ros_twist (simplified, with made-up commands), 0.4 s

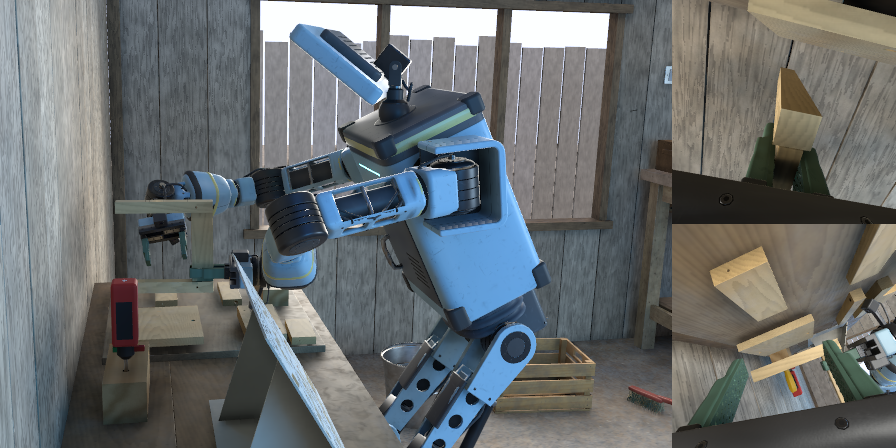R 605 -186 913, -5 85 -53, -98 5 17, 74. L 551 33 934, 100 -9 1, 9 100 0, 15. Base. Camera 658 1752 1405, -23 -95 -21, -97 23 2

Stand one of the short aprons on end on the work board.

right_twist: {linear: {x: 0.006, y: -0.043, z: -0.041}, angular: {x: -0.11, y: -0.33, z: 0.12}}
right_gripper: {position: 0.074}
left_twist: {linear: {x: 0.000, y: 0.000, z: 0.000}, angular: {x: 0.00, y: 0.00, z: 0.00}}
left_gripper: {position: 0.000}
cmd_vel: {linear: {x: 0.000, y: 0.000}, angular: {z: 0.000}}
